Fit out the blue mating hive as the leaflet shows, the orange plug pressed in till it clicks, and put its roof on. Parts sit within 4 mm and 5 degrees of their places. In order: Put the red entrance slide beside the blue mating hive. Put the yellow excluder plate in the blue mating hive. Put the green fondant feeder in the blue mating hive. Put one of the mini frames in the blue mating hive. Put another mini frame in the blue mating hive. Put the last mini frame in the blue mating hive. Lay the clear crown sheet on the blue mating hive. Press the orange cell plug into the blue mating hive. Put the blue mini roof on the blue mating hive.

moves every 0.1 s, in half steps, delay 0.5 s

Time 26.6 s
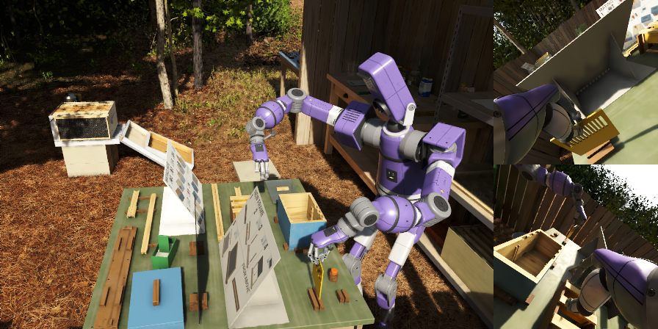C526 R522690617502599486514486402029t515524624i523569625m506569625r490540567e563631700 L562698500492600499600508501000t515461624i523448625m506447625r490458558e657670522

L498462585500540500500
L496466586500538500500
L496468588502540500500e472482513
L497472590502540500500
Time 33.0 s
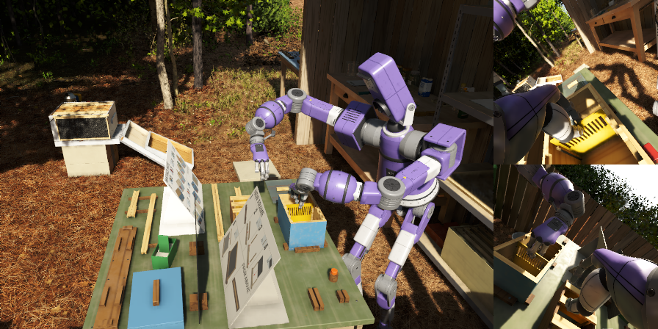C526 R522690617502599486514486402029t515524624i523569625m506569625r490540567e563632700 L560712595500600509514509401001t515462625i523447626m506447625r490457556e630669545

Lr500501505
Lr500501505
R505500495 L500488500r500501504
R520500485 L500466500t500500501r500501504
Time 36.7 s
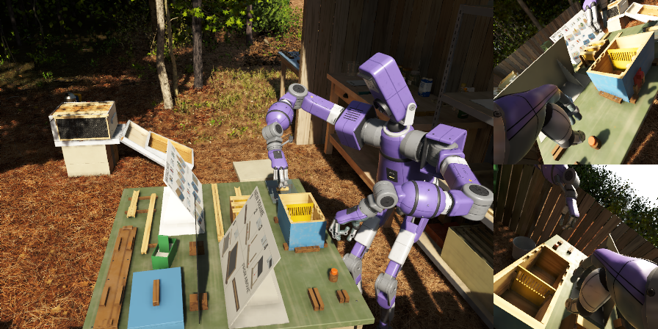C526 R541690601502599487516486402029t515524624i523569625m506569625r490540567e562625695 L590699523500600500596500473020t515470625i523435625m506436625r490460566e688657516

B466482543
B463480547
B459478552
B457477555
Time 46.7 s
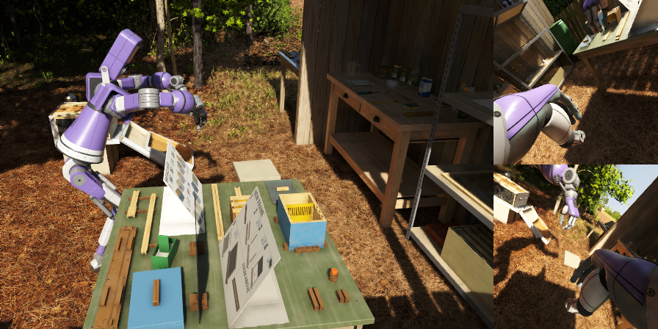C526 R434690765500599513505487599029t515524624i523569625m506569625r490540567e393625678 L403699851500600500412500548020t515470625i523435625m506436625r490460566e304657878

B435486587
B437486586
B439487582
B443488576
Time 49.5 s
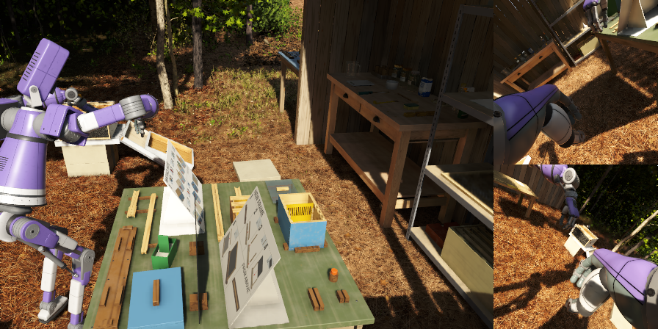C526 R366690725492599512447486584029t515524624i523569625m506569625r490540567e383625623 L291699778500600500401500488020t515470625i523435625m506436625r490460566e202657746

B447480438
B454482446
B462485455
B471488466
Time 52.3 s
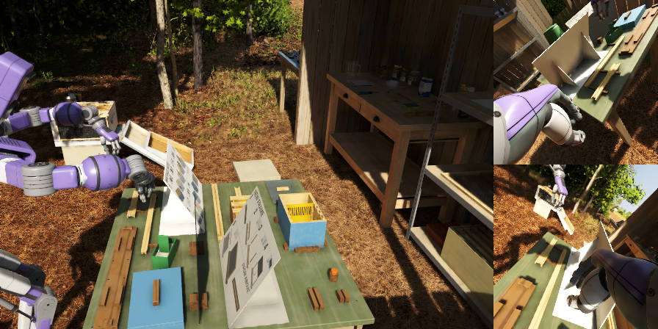C526 R408693570500600506502494600021t515529624i523565625m506565625r490540566e349637506 L335699692500600500406500533020t515470625i523435625m506436625r490460566e239657706

R543542440496504499500e526534532
R528544459498504500500e516534524
R515540479e513526516
R507524493498502498500e507514507
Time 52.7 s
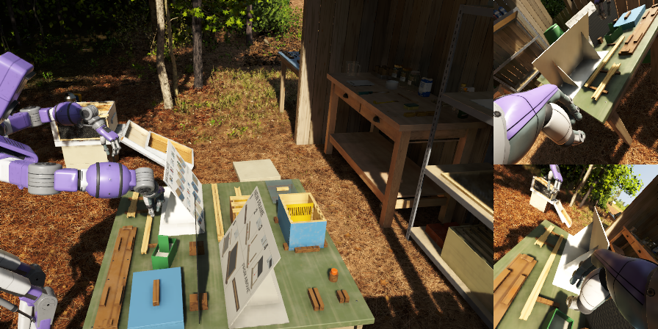C526 R420698552499600502508498600021t515529624i523565625m506565625r490540566e352637511 L335699692500600500406500533020t515470625i523435625m506436625r490460566e239657706

Re502504500
hold
R500500500500500500500
hold
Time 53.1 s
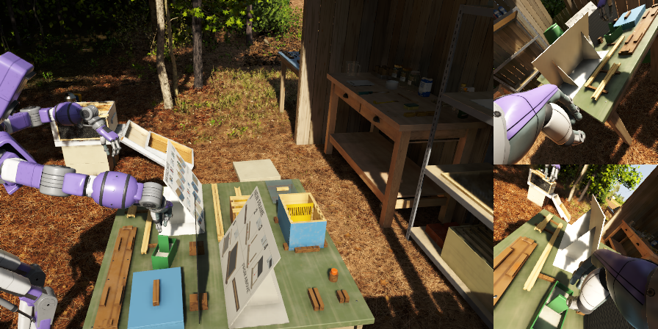C526 R426707543499600501510499599021t515529624i523565625m506565625r490540566e357644517 L335699692500600500406500533020t515470625i523435625m506436625r490460566e239657706

hold
R498512500
R498526498500502500500
R500530498e500520498 Le502500500
R500528500e504518501
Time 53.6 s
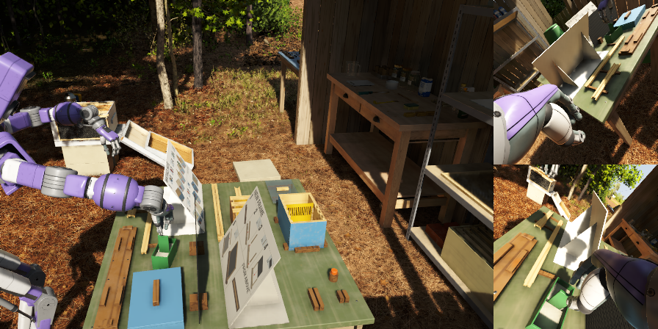C526 R427708543500600500511500599021t515529624i523565625m506565625r490540566e357644517 L335699692500600500406500533020t515470625i523435625m506436625r490460566e239657706

R500524500
R500518502
R500510500
hold
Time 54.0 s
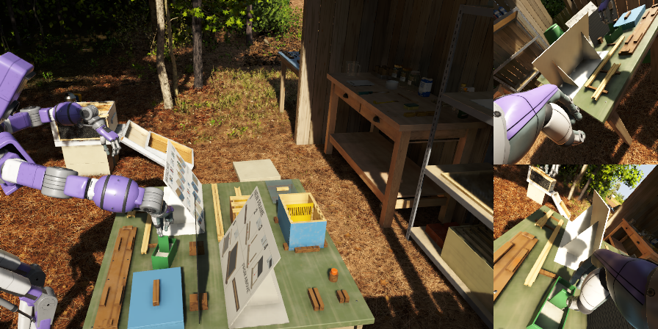C526 R426711543500600500511500599021t515529624i523565625m506565625r490540566e357646517 L335699692500600500406500533020t515470625i523435625m506436625r490460566e239657706

hold
Rt500503500i500497500m500497500
Rt500505500i500495500m500495500
Ri500495500m500495500
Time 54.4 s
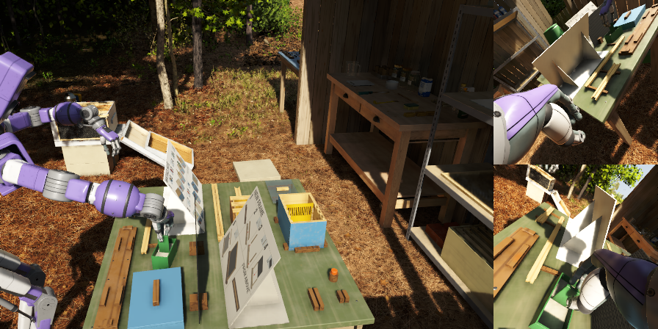C526 R427715543500600500512500599021t515529624i523565625m506565625r490540566e357648518 L335699692500600500406500533020t515470625i523435625m506436625r490460566e239657706

Rt500504500i500495500m500495500
Rt500504500i500495500m500495500
Ri500495500m500494500
Rt500504500i500494500m500494500
Rt500504500i500494499m500494499
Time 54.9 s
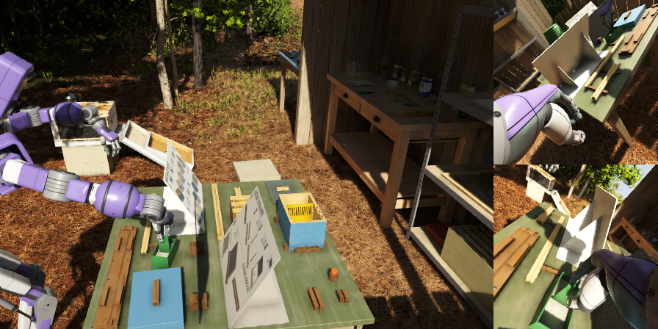C526 R427715543500600500512500599015t515532624i523561625m506562626r490540566e357648518 L335699692500600500406500533020t515470625i523435625m506436625r490460566e239657706

Rt500501500i500498499m500498499
Rt501508497i499497498m500496497r500500499
Rt502515494i498494497m499494496r500500497
Rt502519492i498491496m499491495
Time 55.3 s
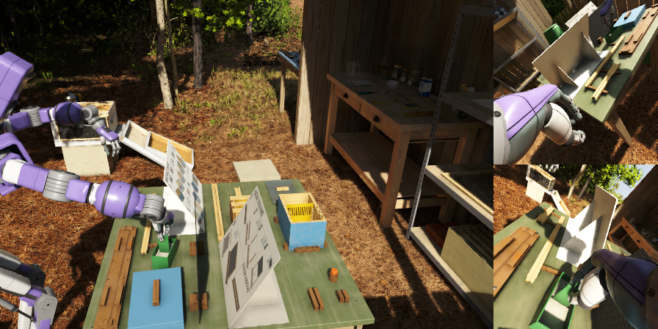C526 R427715543500600500512500599005t515536624i524556626m506556626r490540566e357648518 L335699692500600500406500533020t515470625i523435625m506436625r490460566e239657706

R500496500r500500497
R500476500t502517494r500500497
R500452502
R495422507500502500500r500500497
R486408514500508500500
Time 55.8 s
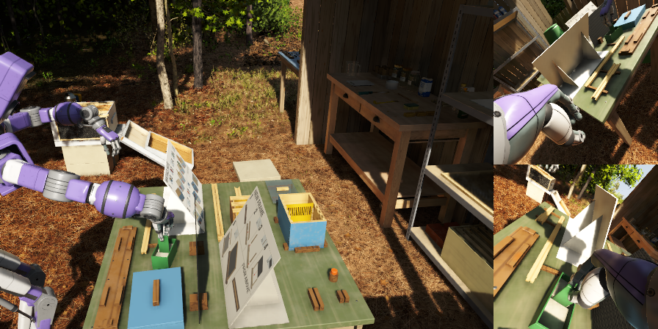C526 R427716543500600500511500599001t515538624i524554625m506554625r490540564e357648517 L335699692500600500406500533020t515470625i523435625m506436625r490460566e239657706

R467416534500518502500r500501497
R450438555500528502500
R441456571500536500500
R438462575502538498500t502517493r500501499
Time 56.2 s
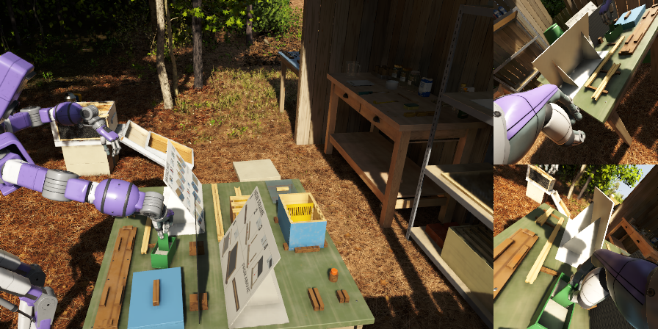C526 R427710543500600500512500599001t515538624i524554625m506554625r490540561e356645515 L335699692500600500406500533020t515470625i523435625m506436625r490460566e239657706

R438468575502538500500
R436470576502538500500
R436474576500538500500r500501499
R435474574500538502500
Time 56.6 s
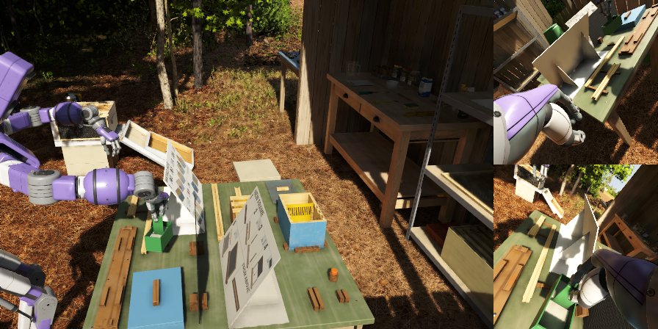C526 R419695551499600500526501597001t515538624i524554625m506554625r490541557e346646502 L335699692500600500406500533020t515470625i523435625m506436625r490460566e239657706

R434474576502540502500
R436474576502538502500
R437474573500538502500
R436472576500538500500
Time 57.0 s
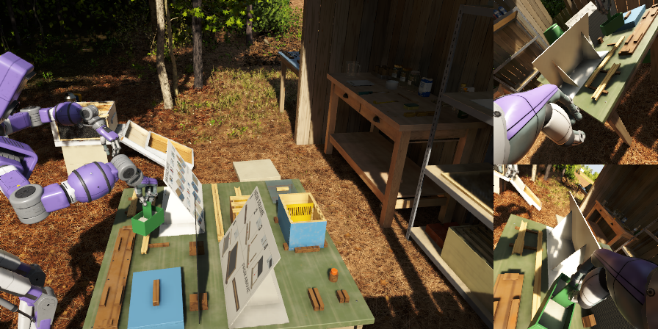C526 R406689567501600500551500586001t515538624i524554625m506554625r490542557e341654497 L335699692500600500406500533020t515470625i523435625m506436625r490460566e239657706

R434474576502538500500e537430551
R434474576502538502500e537416565
R437476573500538502500e538410581
R435472574500540500500
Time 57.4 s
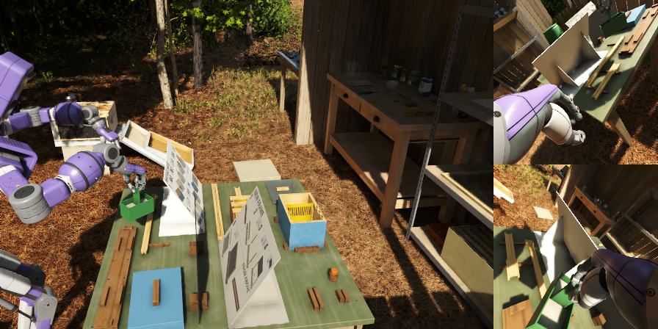C526 R393684582500600500572500569001t515538624i524554625m506554625r490543556e344648499 L335699692500600500406500533020t515470625i523435625m506436625r490460566e239657706

R433474574500538502500
R437474573500538502500
R442476568500536500500
R447478561502532500500
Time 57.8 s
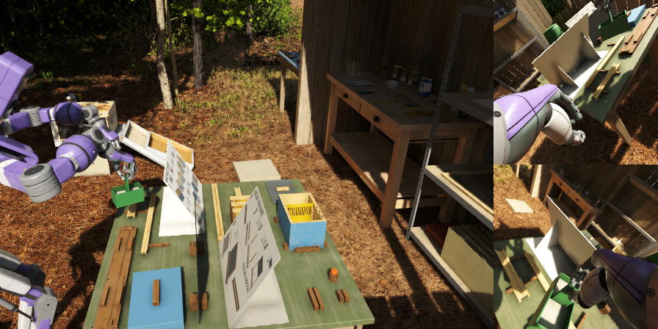C526 R380679597500600500588500548001t515538624i524554625m506554625r490543556e351631512 L335699692500600500406500533020t515470625i523435625m506436625r490460566e239657706

R457482548502524500500e492460584
R467484536500518502500e492476564
R483492519500510502500
hold
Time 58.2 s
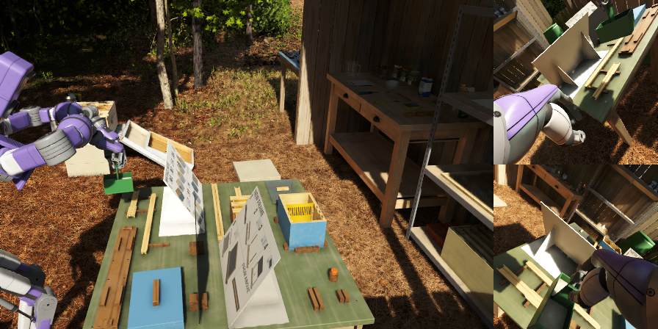C526 R367674612500600500598500522001t515538624i524554625m506554625r490543556e355612536 L335699692500600500406500533020t515470625i523435625m506436625r490460566e239657706

hold
R500496500500500500500
R500496500
hold
